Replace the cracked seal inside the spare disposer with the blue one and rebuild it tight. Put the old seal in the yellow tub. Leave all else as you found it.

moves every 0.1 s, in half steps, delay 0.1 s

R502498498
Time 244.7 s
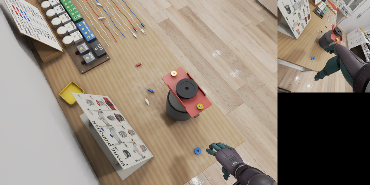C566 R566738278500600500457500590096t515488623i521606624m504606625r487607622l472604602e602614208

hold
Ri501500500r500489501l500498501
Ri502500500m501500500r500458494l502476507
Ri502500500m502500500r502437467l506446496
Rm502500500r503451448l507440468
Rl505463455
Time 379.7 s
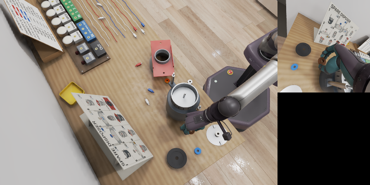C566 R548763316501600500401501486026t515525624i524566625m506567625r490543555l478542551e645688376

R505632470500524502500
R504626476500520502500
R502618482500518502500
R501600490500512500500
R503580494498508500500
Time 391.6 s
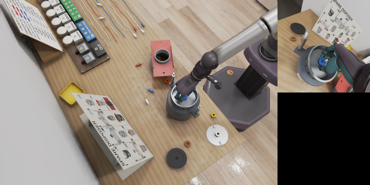C566 R545763361501600500415501447028t515523625i524565625m506567626r490543556l478542551e638672410

R502410500t500488500i500514500m500514500r500498502l500499501
R511400493500502500500t500490500m500512500r500499504l501498505
R524400482500506500500r500499503l500499503
R546404462500508500500t500499500m500502500r500499506l501499505
R567414444500512500500l501499504
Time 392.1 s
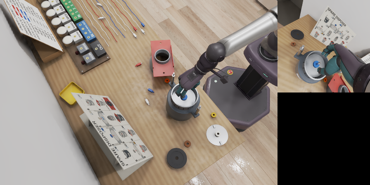C566 R547746359500600500415500448052t514513625i524580625m506581626r490541560l478540555e645669412

R585430425500514500500r500499505
R596450416500516500500r500500502l500500502
R600478412500518500500t501500500r500500502l500500501
R600504414500518500500
R591540422500518500500
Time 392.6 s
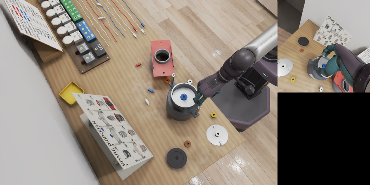C566 R564734343500600500410500457052t515513625i524580625m506581626r490540566l479539559e656667411

R580570431500518500500
R567600444500520500500
R554616455500520500500
R545626464500518500500
R541630467498518500500
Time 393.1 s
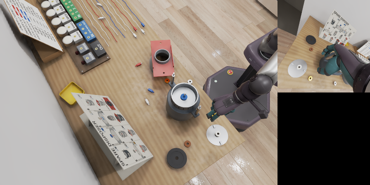C566 R579752330500600500405500470052t515513625i524580625m506581626r490540566l479539559e661668403

R541632471498518500500e518538411
R539630471500516500500
R534622475500514500500
R528612480500510500500
R519594488500508502500
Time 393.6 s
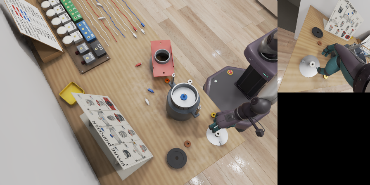C566 R587778323501600500402501481052t515513625i524580625m506581626r490540566l479539559e664676386

R513574493500506502500
R506546499
hold
R502506502
hold
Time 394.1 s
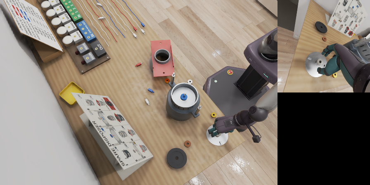C566 R589791322500600500401500484052t515513625i524580625m506581626r490540566l479539559e666683376

hold
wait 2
R500506502t500505500i500495501m500494500
R500514504
R500520504t500505500i500495500m500494500
R500520504t500505500i500493500m500494500
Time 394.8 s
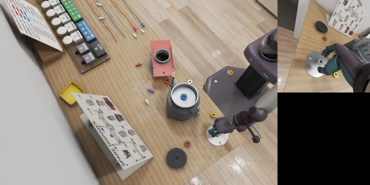C566 R589792322500600500401500484043t515517625i524576626m506576626r490540566l479539559e666683375

R500514502t500504500i500493500m500494500
Rt500505500i500494500m500494500
Rt500505500i500493500m500494500
Rt500505500i500493500m500494500
Rt500506500i500493500m500494500
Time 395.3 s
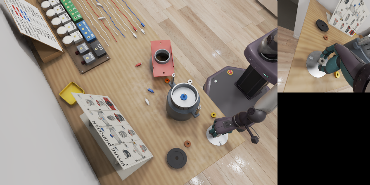C566 R589794322500600500401500484026t515524625i524565626m506566626r490540566l479539559e666685373

Rt499506500i500493500m500494500
Rt500502499i499497499m500499499
Rt500507498i499496498m500497498r500500499
Rt501514496i499495497m500495497r500500497l500500498
Rt502517495i499493497m500493497
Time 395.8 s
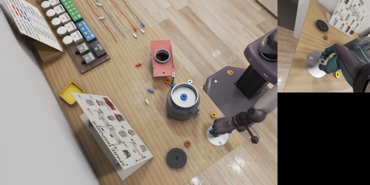C566 R589794322500600500401500484020t515526625i524560625m506563625r490540566l479539559e666685373

Rt502516496r500500497l501500497
Ri498493498r500500497
Rr500500497l501501498
Rr500500497l500500498
R500490502
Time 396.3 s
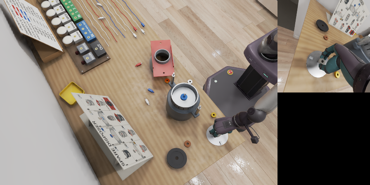C566 R589794322500600500401500484019t515528624i524561625m507563625r490540561l479540555e666685373

R500478502i499492498r500501497l500500498
R498460504498498500500
R495444510498496500500
R489424515500494500500r499501498l500501498
R480406522500492500500
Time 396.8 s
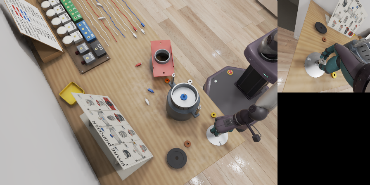C566 R588788322500600500401500483019t515528624i524560626m507563625r490541558l479540553e666682377

R471390528500490500500
R467378533500486500500r500502499l500501499
R465374535500484500500
R463370537500484500500
R463372537500484498500
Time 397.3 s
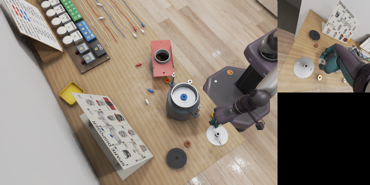C566 R582765328500600500403500475019t515528624i524560626m507563625r490543556l478542551e663672392

R462374539500482498500
R463382537500482500500
R463394537500484500500
R458418542500486500500
R447442554500486500500
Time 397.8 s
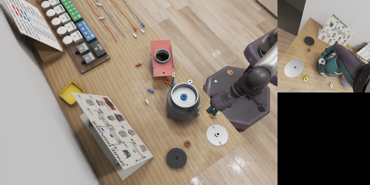C566 R574741335500600500407500463019t515528624i524560626m507563625r490543556l478542551e660667407

R430466568500486500500
R415482581500484500500
R406502588498484500500
R406518590498484500500
R412536585498488500500
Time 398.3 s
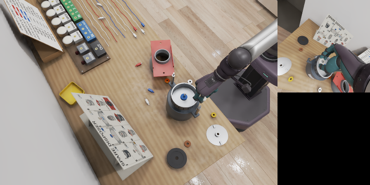C566 R558736349501600500411501454019t515528624i524560626m507563625r490543556l478542551e655667411

R423548574500490502500
R445556555500492502500
R465556537500494502500
R482546521
R493534509500498500500
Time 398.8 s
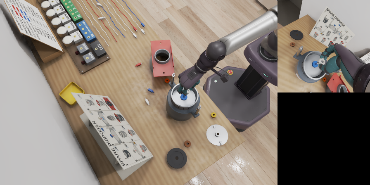C566 R545746361500600500415500448019t515528624i524560626m507563625r490543556l478542551e645669412

R498520504
R502510502
hold
hold
hold
R502504500
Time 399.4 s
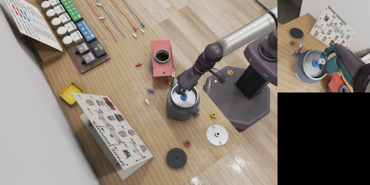C566 R545750361500600500415500447019t515528624i524560626m507563625r490543556l478542551e643670412

R500512498
R500518498
R500520500
R502520502
R502518502
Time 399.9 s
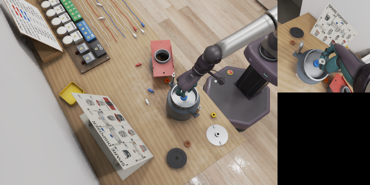C566 R545753361501600500415501447019t515528624i524560626m507563625r490543556l478542551e642670411

R502512502
hold
hold
hold
hold
R500500502t503515496m499493497
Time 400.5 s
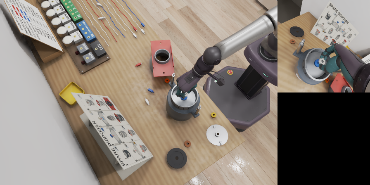C566 R545755361500600500415500447019t515528624i524560626m507563625r490543556l478542551e642670411

R500502502
hold
R502502502
R502502502
R502504502
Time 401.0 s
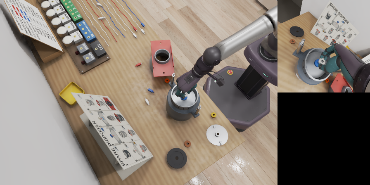C566 R545756361500600500415500447019t517527624i524560626m506562625r490543556l478542551e641670411

R502504502
R500506502
R500508502
R500512502t500515496m500494498
R502512502
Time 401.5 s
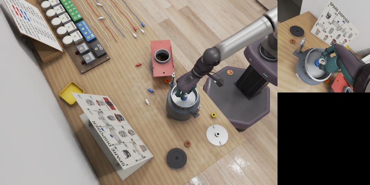C566 R544757361500600500415500447019t517527624i524560626m506562625r490543556l478542551e641671411

R502514502
R502514502
R502514502
R502514502
R502512502
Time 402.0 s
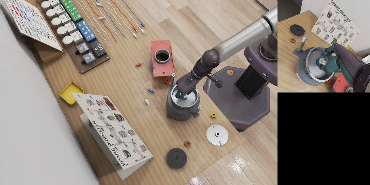C566 R545760361500600500415500447019t516528624i524560626m506563625r490543556l478542551e640671410

R502510502
R500506502
R500504502
hold
hold
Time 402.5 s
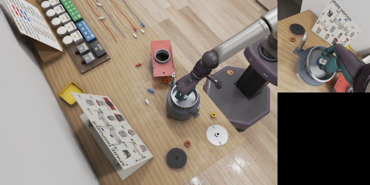C566 R544762361500600500415500447019t516528624i524560626m506563625r490543556l478542551e639672410

R502500502
Rt501507499i499496499m500497499
R502498502500498500500t500499500i500501500m500501500
R502482502t500498500i500502500m500503500
R502460502t500496500i500504500m500505500
R502432500t500493500i500511500m500508500r500498502l500499502
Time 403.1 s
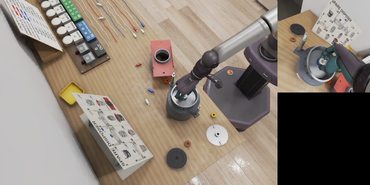C566 R545761361500600500415500447023t515525625i524562626m506565625r490543556l478542551e639672410

R504412498t500496500i500509500m500506500r500499504l500499503
R515404489500504500500t500499500r500497504l501498506
R532404475500506500500t500502500r500499506l500499504
R556410455500510500500r500499503l500500502
R574420436500512500500r500500502l500500502
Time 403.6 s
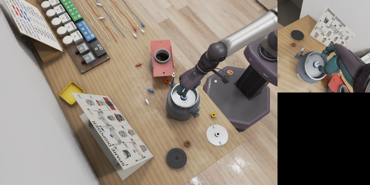C566 R547744358500600500414500448035t515522625i524572626m506571625r490540562l478540556e645669412

R589438424500514500500r500500502
R598462416500516500500
R598490416500518500500r500500502l501500502
R593520420500518500500r500500502
R583554429500518500500
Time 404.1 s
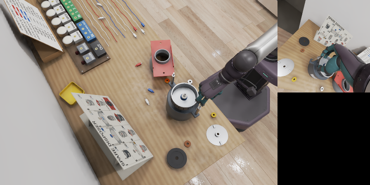C566 R566735342500600500409500458034t515522625i524572626m506571625r490540565l479540559e657666411

R572584438500518500500l500499501
R561608449500518500500
R550622458500518500500
R545628466498518500500
R541630469498518500500
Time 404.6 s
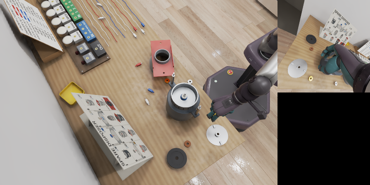C566 R579754330500600500405500470034t515522625i524572626m506571625r490540566l478539560e660668403

R541630469500518500500e520540409
R539628471500516500500e523548404
R535622473500514500500
R528610478500510500500
R519592488500508500500
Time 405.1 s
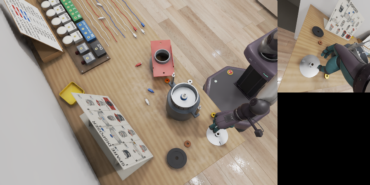C566 R587781323501600500402501481034t515522625i524572626m506571625r490540566l478539560e664676385

R513572493
R506544499
R504520500498502502500
hold
hold
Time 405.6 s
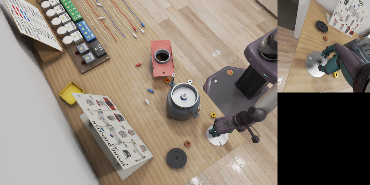C566 R589793322500600500401500484034t515522625i524572626m506571625r490540566l478539560e666684375

R500500502500500500500
hold
hold
R502508502
R502518504
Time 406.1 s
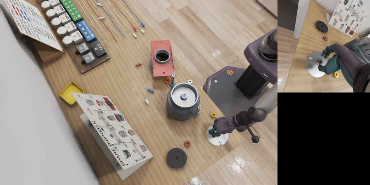C566 R589793322500600500401500484034t515522625i524572626m506571625r490540566l478539560e666684374

R502526504
R502526502
R502518502
R502510502
hold
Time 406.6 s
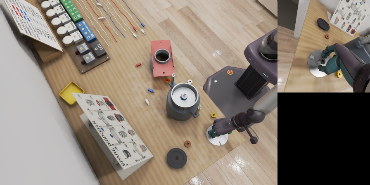C566 R589798322500600500401500484034t515522625i524572626m506571625r490540566l478539560e666686372

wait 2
Rt500506500i500493500m500495500
hold
Rt500505500i500493500m500495500
Rt499505500i499493500m500495500
Rt499505500i500493500m500495500
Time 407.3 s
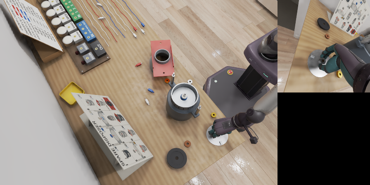C566 R589798322500600500401500484023t516527625i524565626m506567625r490540566l478539560e666686371

Rt500500499m500495500
Rt500507498i499495498m500498499
Rt502520494i498490496m500493496r500500498l501501498
Rt503531488i497486494m499489494r500500497l501500497
Rt503533487i497484494m499487494r500500497l501500497
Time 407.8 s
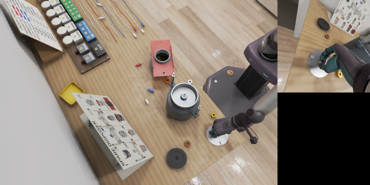C566 R589798322500600500401500484017t515530624i524560626m506563625r490540565l479539559e666687371

R500492502r500500497l501500497
R500482502m500486494r500500497
R498466502r500500497l500500498
R498448504500498500500r500500497l500500498
R493428509500496500500
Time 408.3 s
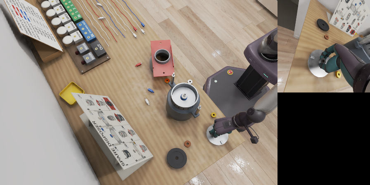C566 R589795322500600500401500484015t514531624i524560626m507563625r490540560l479539555e666685373

R489404513500494500500t505531487r500501498l500501498
R482386519500492500500
R478372522500490500500
R476366526500486500500r499501498l500501499
R473362528500486500500
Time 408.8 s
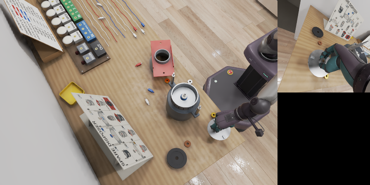C566 R585772325500600500402500478015t515531624i524560626m507563625r490541557l479540552e664674389

R473360528500484500500
R474360526500484500500i497484493r500502499l500501499
R471362530500484500500
R467366533500484500500
R456378544500484500500
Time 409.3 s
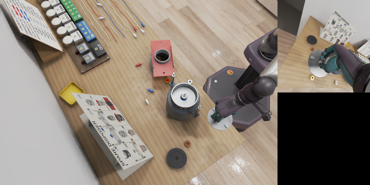C566 R580747330500600500405500468015t515531624i525560625m507563625r490543556l478542551e662668402

R441396557500484500500
R425422572500484500500
R412448583498484500500
R404472592498484500500
R399490596500486500500
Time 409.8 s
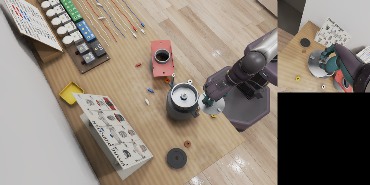C566 R566730342500600500409500458015t515531624i525559625m507563625r490543556l478542551e659666411

R404506592500486500500
R413520581500488500500
R432540566500490502500t506531487m498485493
R450560548500492502500
R469570531500494502500
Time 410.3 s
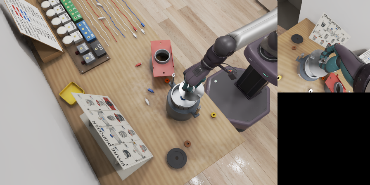C566 R548734358500600500413500450015t515531624i525560625m506563625r490543556l478542551e650667412

R482572519500496500500
R493562511498496500500
R499548506
R500528504
R502512502
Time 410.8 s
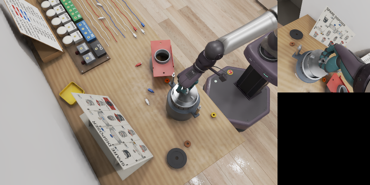C566 R545747361501600500415500447015t516531624i525560625m505562625r490543556l478542551e644669412

hold
hold
hold
R502504502
R504510502
R504516502
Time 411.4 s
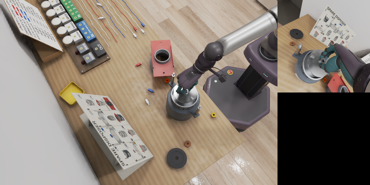C566 R545749361500600500415500447015t516531624i525560625m505562625r490543556l478542551e644669412

R504518502
R502518502t503531487i496483494
R502518502
hold
hold
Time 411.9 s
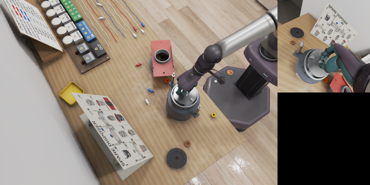C566 R545753361501600500415500447015t516531624i525560626m505562625r490543556l478542551e643670411

hold
hold
R500498502
hold
R498500500
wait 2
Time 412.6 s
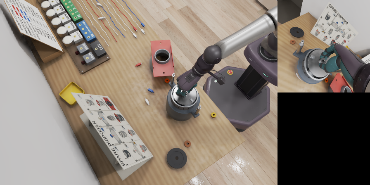C566 R545754361500600500415500447015t516531624i525560626m505562625r490543556l478542551e643670411

R502500502
R502502502
R502504502
R502506502
R502508502
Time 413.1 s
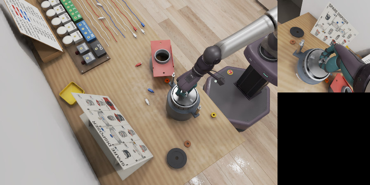C566 R545755361500600500415500447015t516531624i525560626m505562625r490543556l478542551e642670411

R502512502
R502512502
R500512502
R500510502t502530487i496483493
hold
